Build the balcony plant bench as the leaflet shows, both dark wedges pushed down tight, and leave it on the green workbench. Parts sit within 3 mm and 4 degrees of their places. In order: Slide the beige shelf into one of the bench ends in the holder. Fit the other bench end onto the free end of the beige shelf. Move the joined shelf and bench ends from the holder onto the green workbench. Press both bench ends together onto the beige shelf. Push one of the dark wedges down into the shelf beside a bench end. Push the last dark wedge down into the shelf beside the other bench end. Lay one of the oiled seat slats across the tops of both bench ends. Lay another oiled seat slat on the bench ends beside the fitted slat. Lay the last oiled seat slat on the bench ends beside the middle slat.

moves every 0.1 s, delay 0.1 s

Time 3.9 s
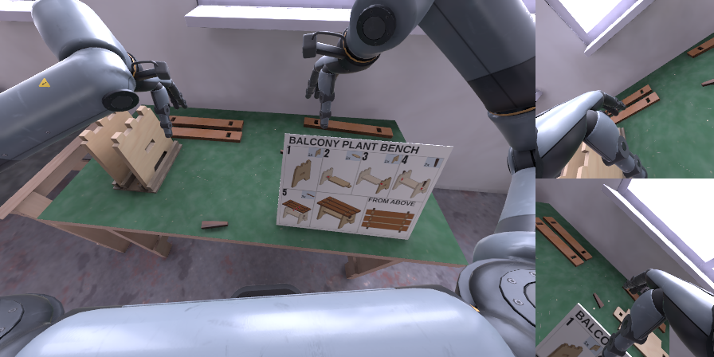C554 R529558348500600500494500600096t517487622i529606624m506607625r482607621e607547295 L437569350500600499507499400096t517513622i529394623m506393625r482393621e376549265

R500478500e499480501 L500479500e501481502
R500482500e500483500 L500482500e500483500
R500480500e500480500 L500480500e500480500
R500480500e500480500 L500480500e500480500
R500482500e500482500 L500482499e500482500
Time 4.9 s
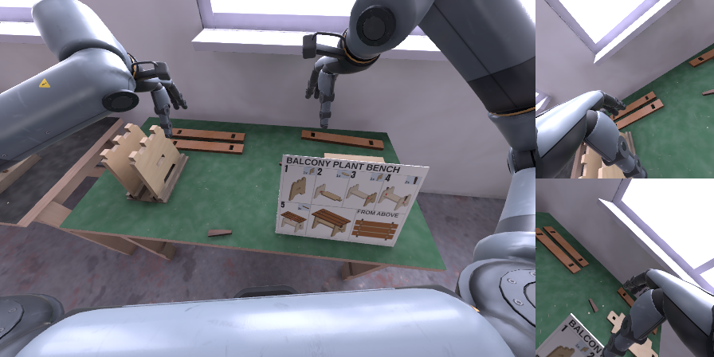C554 R529558348500600500494500600096t517487622i529606623m506607625r482607621e607546295 L437570350500600499507499400096t517513622i529394623m506393625r482393621e376549265

hold
hold
hold
B504500499
B515500496
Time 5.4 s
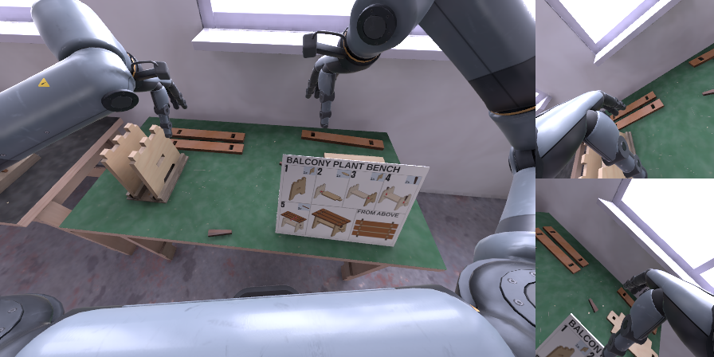C554 R529558348500600500494500600096t517487622i529606623m506607625r482607621e607546296 L437570350500600499507499400096t517513622i529394623m506393625r482393621e376549265

B530500492
B543500488
B552499486
B556499485
B555499486
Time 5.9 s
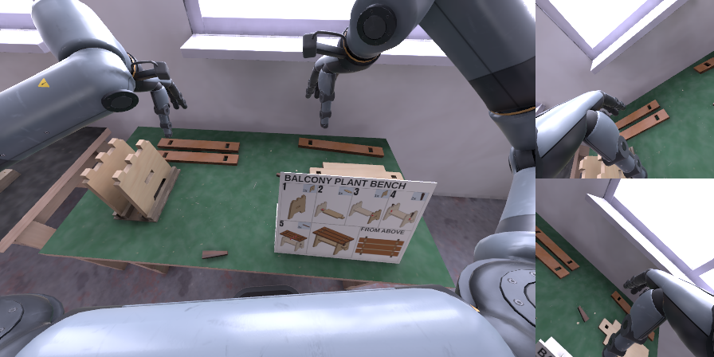C555 R529558348500600500494500600096t517487622i529606623m506607625r482607621e607546294 L437570350500600499507499400096t517513622i529394623m506393625r482393621e376549264

B550499488
B540500490
B528500494
B514500496
R500498495 B503500491
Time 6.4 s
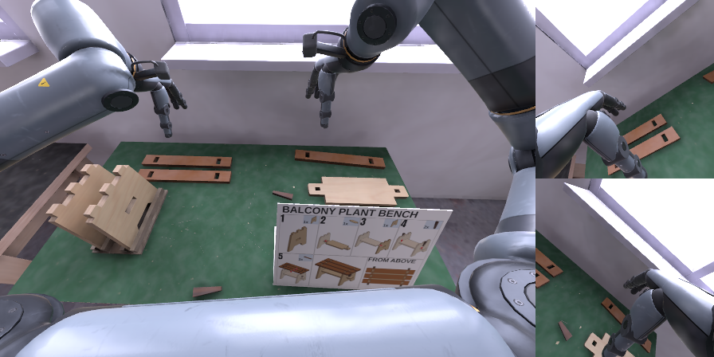C555 R529559348500600499494501600096t517487622i529606623m506607625r482607621e607546294 L437570350500600498507498400096t517513622i529394623m506393625r482393621e376549263

B499500478
L502498497 B499500459
R503500501 B500500443
R504502504 B500500436
B500500437
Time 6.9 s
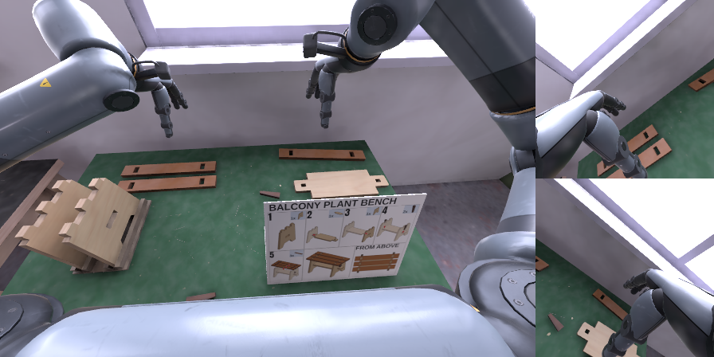C554 R529558348500600500494500600096t517487622i529606623m506607625r482607621e607546295 L438570350500600499507499400096t517513622i529394623m506393625r482393621e376549265

B500500444
B500500458
B500500476
R497500500
L497501500
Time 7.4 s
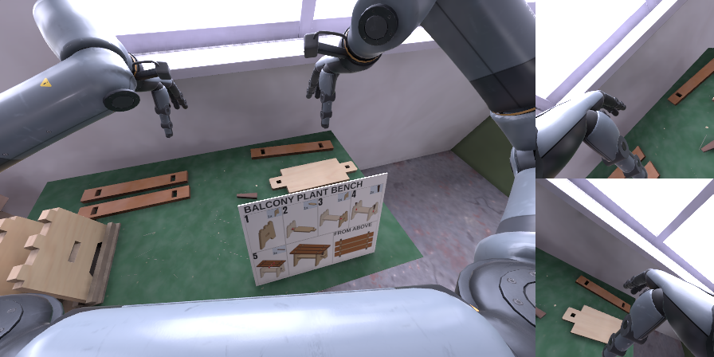C554 R529558348500600500494500600096t517487622i529606623m506607625r482607621e607546295 L437570350500600499507499400096t517513622i529394623m506393625r482393621e376549265

hold
hold
hold
R501500500
hold
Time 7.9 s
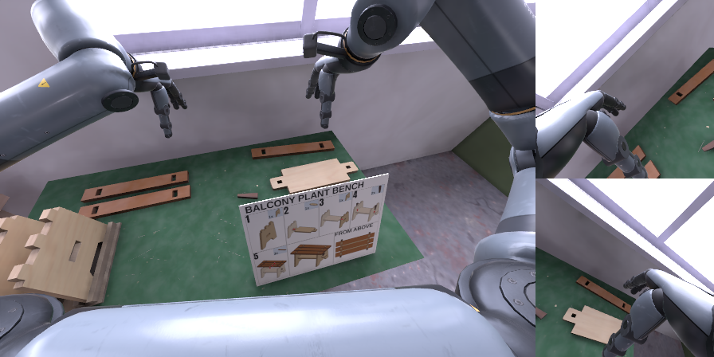C554 R529558348500600500494500600096t517487622i529606623m506607625r482607621e607546295 L437570350500600499507499400096t517513622i529394623m506393625r482393621e376549265

hold
hold
hold
hold
R498500499500500502500
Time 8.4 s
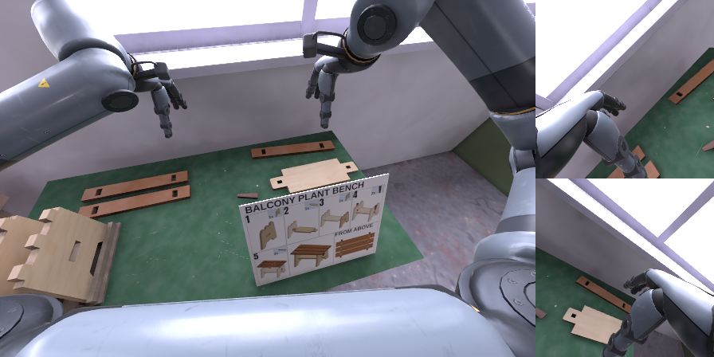C554 R529558348500600500494500600096t517487622i529606623m506607625r482607621e607546295 L437570350500600499507499400096t517513622i529394623m506393625r482393621e376549265

R494501499499500504500
R490503497498500507500e502499498
R486503495497500511500e503500496
R482502494496500514500e504500496
R478502492494500517500e504502496
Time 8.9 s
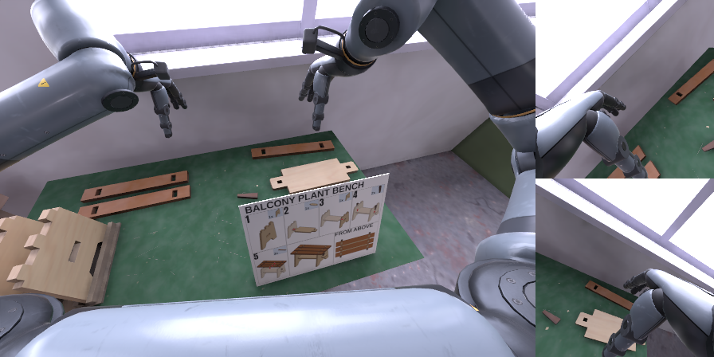C554 R522559346484599495493504600096t517487622i529606623m506607625r482607621e608547294 L437570350500600499507499400096t517513622i529394623m506393625r482393621e376549265

R474500490492501521500e505504495
R471497489490502525500e505504494
R470493488487504528500e507502492
R469488487484506531500e507504492
R470481488482508534500e507503491
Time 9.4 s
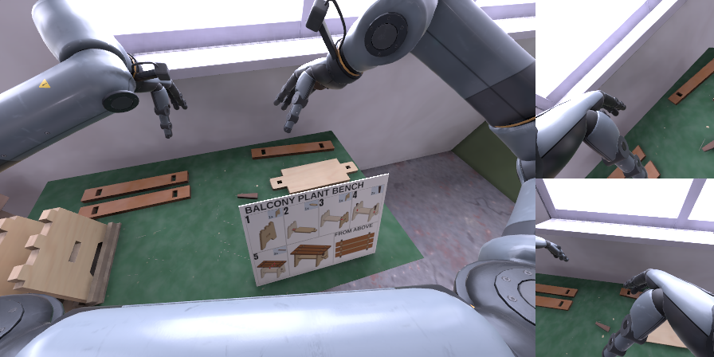C554 R505556339441578479493521597096t517487622i529606623m506607625r482607621e610548291 L437570350500600499507499400096t517513622i529394623m506393625r482393621e376549265

R472475491478510536500e507502491
R477468496474512539500e506503491
R484464504470515541500e507506490
R492460513467517542500e507504489
R502459524464519543500e508502488 Le500499500
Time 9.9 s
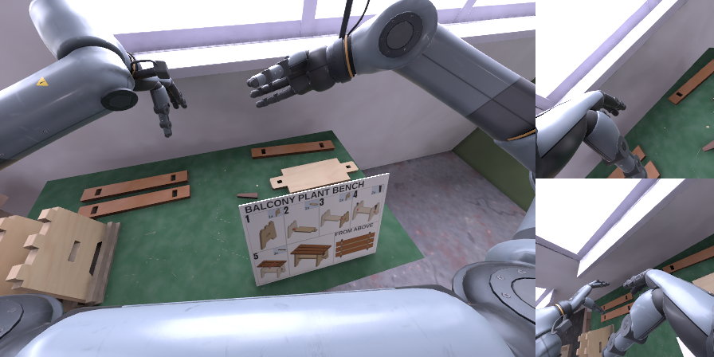C554 R492536339403507477486560579096t517487622i529606623m506607625r482607621e614550287 L437570350500600499507499400096t517513622i529394623m506393625r482393621e376549265

R514460535461522545500e507501489
R528469546458524546500e508504487
R541478555457526546500e508502486
R554493561456528547500e507502487
R565509563457530547500e506503488
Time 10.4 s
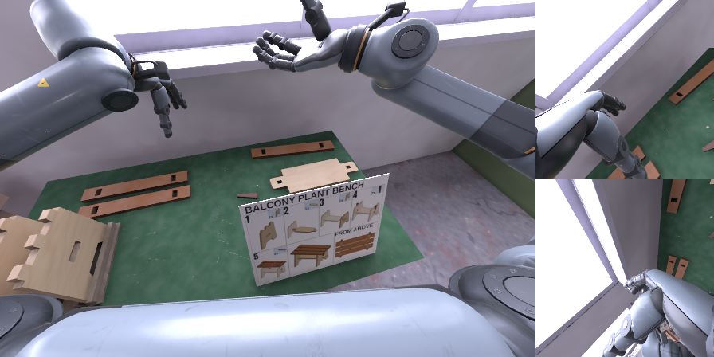C554 R510519367435438544449578535096t517487622i529606623m506607625r482607621e617550280 L437570350500600499507499400096t517513622i529394623m506393625r482393621e376549265

R575525561457532548500e505501490
R575537554457532549500e503500494
R561535543460528552500e498505503
R539531532464523551500
R522534523465519549500
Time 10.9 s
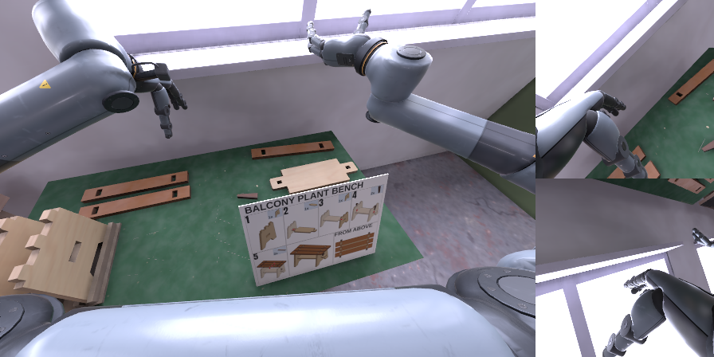C554 R546537395520476595409531527096t517487622i529606623m506607625r482607621e617554280 L437571350500600499507499400096t517513622i529394623m506393625r482393621e376549265

R511540515465517546500
R504545508465518543500e490506516
R503545500465521542500e491504514
R505541493467523540500e493504510
R507533489472524536500e497502504
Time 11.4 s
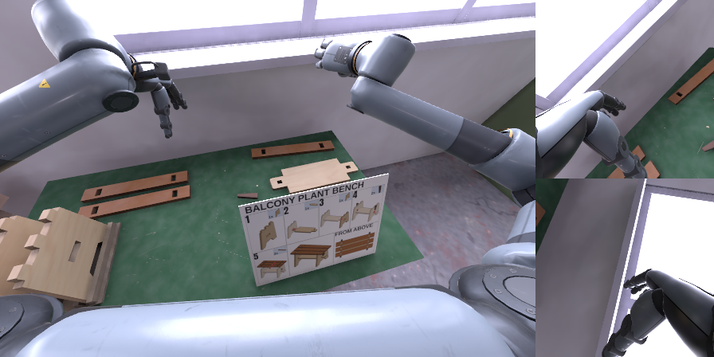C554 R551562397538560570420482558096t517487622i529606623m506607625r482607621e613556287 L437570350500600499507499400096t517513622i529394623m506393625r482393621e376549265

R506528488476524531500e497501504
R505524487479523526500e497501504
R503521487481522523500e497501504
R502518487483521520500e498500503
R501515487484519517500
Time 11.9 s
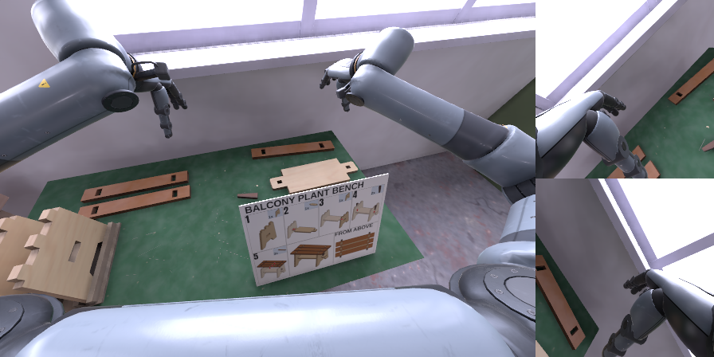C554 R553576389519595526463482591096t517487622i529606623m506607625r482607621e611557288 L437570350500600499507499400096t517513622i529394623m506393625r482393621e376549265

R500513487486517514500
R499510489488514511500
R500508491491512509500e500499500
R500506493493509507500
R500504495495506504500
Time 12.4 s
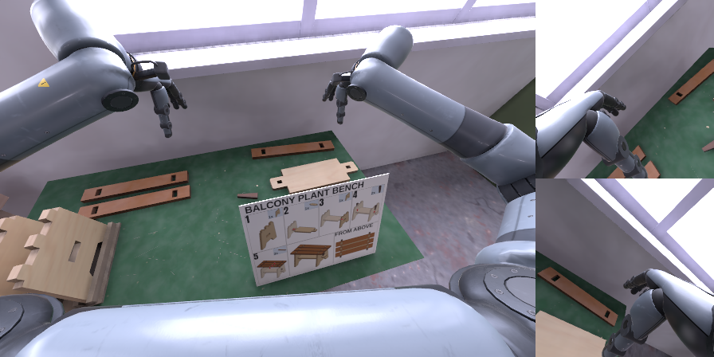C554 R552582383502600503490497599096t517487622i529606623m506607625r482607621e611558289 L437570350500600499507499400096t517513622i529394623m506393625r482393621e376549265

R500502497497504502500
R500501499498502501500
hold
hold
R508514500501498500500t500501501i500499501m500498500r500498500 L504483498497496496500t500499501i500501501m500502500r500502500
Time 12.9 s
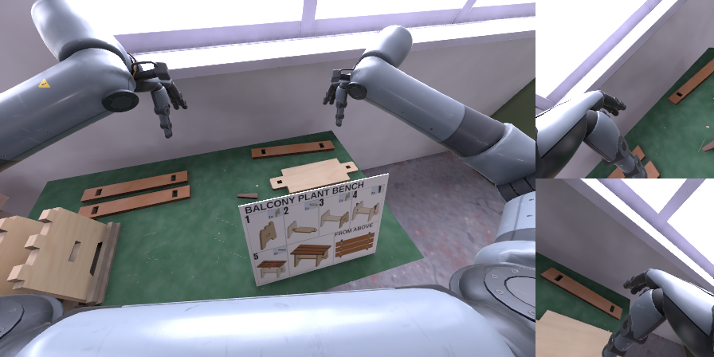C554 R552583382500600499493501600096t517487622i529606623m506607625r482607621e611558289 L437570350500600499507499400096t517513622i529394623m506393625r482393621e376549265

R518529501501497500500t500504501i500496501m500495500r500495500 L509467496494492493500t500496501i500504501m500505500r500505500
R526539501500496500500i500496501m500495500 L516459497493490491500i500505501m500505500r500505500
R528543502500496500500t500507501i499493501m500495500r500495500 L522465500493490491500t500493501i499507501m500505500r500505500
R528545502500496501500m500495500r500495500 L529489508495492494500m500505500r500505500
R528546502500496501500t500505501i500499500m500499500 L534516515498494499500t500495501i500501500m500501500
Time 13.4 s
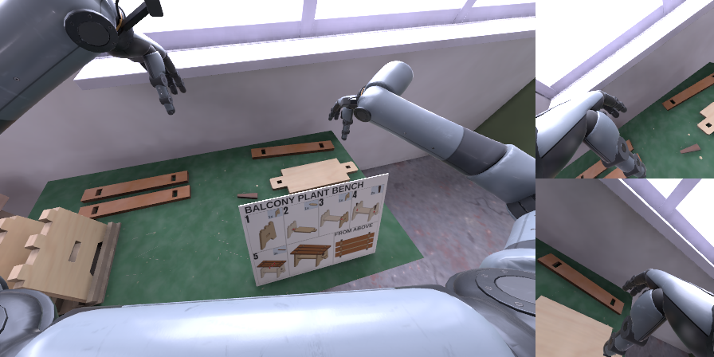C554 R564603383500600500486500599087t517495623i528597625m506600625r483599621e615563281 L447555350515598490522486403087t517505623i528403625m506400625r483401621e383546278

R528546503500496500500t500511502i500496501m500497501 L535532519500496502500t500489502i500504501m500503501
R528545503500496500500t500502500i500499500m500499500r500499500e503507491 L534536519501498503500t500498500i500501500m500501500r500501500
R527544502501496500500t500506501i500497501m500497500 L533537517502498503500t500495500i500503500m500503500
R528544501501496500500t500509501i500495501m500497500 L533537517502498503500t500492501i500504501m500503500
R527544501500496500500t500495499i500501499m500499500 L533538517502499502500t500505500i500498500m500500499
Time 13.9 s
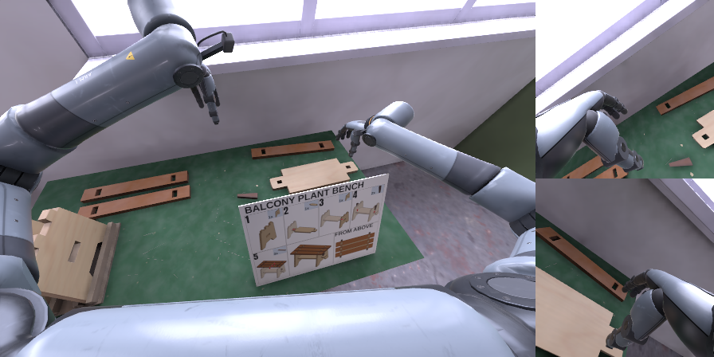C554 R580628384500600500479500598074t517505625i528594626m506596625r483597621e616568276 L465573360511599491528488405075t517496625i528406626m506404625r483403621e395553292

R526542502500496500500m500501500 L533538518502499502500t500507499i500497499m500499500
R522536502501497500500 L532538518502498503500e528511518
R517526502501498500500 L532538517502498503500t500503499e528510516
R509514501 L532539515502499503500
L532540513502499502500
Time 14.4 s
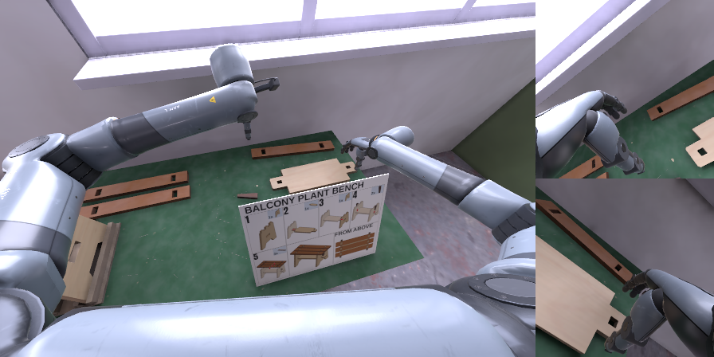C554 R590644385500600500474499596084t517496623i528596625m506597625r483597621e614573276 L482594369505600493531492405084t517503624i528403625m506403625r483403621e411560302

L530542509502499502500
R500499499 L529544504502500502500
L527545499502501501500
L525546494502501501500e519517500
L523547490502502501500e516517498
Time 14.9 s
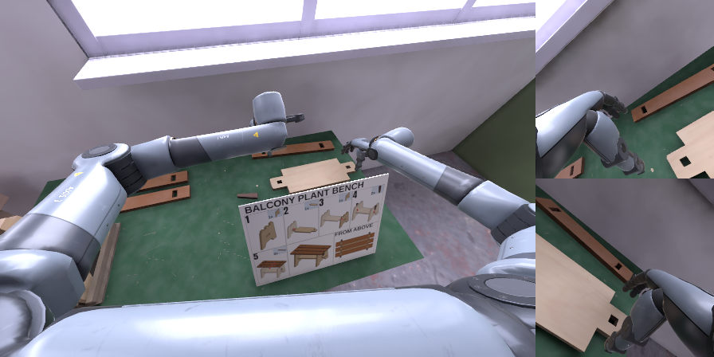C554 R590645385500600501474499596084t517496623i528597625m506597625r483597621e614573276 L498618371501600496531496405084t517503624i528403625m506403625r483403621e425569305

L521546487502502501500e515520496
L520545485502502500500e514521495
L519543484502502500500e514519494
L516536486502502500500
L512527490502502500500
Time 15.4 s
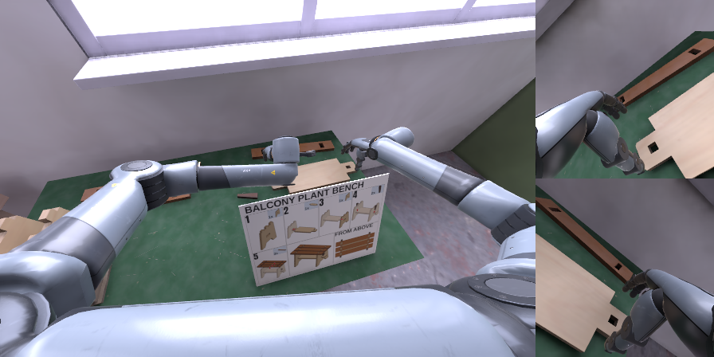C554 R590644385500600501474499596084t517496623i528597625m506597625r483597621e614573276 L508641364500600499528499404084t517503624i528403625m506403625r483403621e433579302

L507515494
hold
hold
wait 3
L499499500
hold
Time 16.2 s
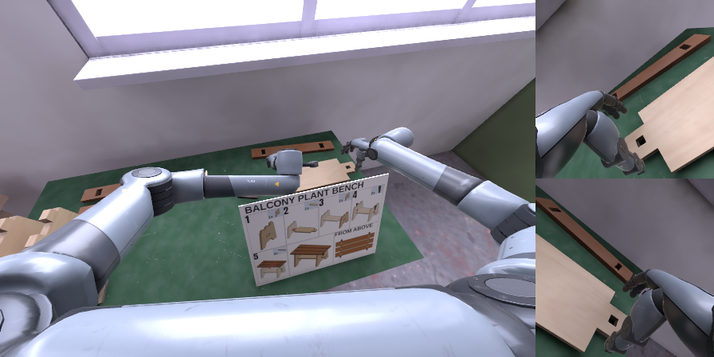C554 R590645385500600501474499596084t517496623i528597625m506597625r483597621e614573276 L510644362500600500527500404084t517503624i528403625m506403625r483403621e434581302

hold
hold
R502512501t500502500i500499500r500496500 L500514500499500500500t500498500i500501500r500504500
R505524502500499499500t500507501i500496501m500498500r501494500 L500526500t500493501i500504501m500502500r501506500
R504527502t500503500i500497500r500498500 L501528500499500499500t500498500i500503500r500502500
R503522502t500504500i500495500m500496500r500496500 L501524500499499499500t500496500i500504500m500505500r500504500e506507497
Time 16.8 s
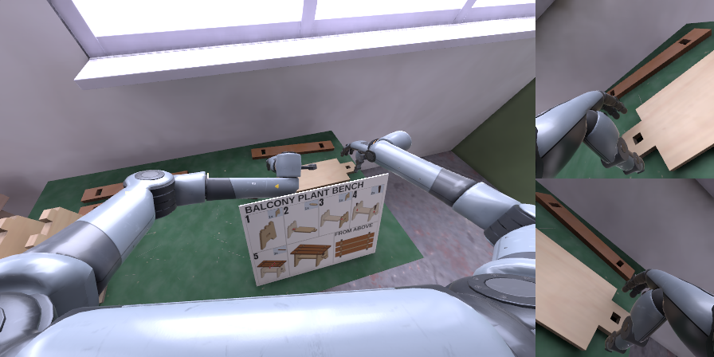C554 R592651385501600500473500596078t517500624i528594625m506596625r483593621e612577278 L510651362500600499527499404078t517499624i528406625m506404625r483407621e436584300

R501519501t500503500m500495500 L500520499i500503500m500505500e505505498
R500515500t500503500i500497500m500495500 L500516499t500497500i500504500m500505500e504505497
R500509500t500503500i500498500m500499500 L500510499t500495500m500501500
Rt500514500i499492500m500497500r500499500 L500503500t500483500i499509500m500504500r500501500
Rt500501500i500499500m500499500 Lt499500500i500501500m500501500
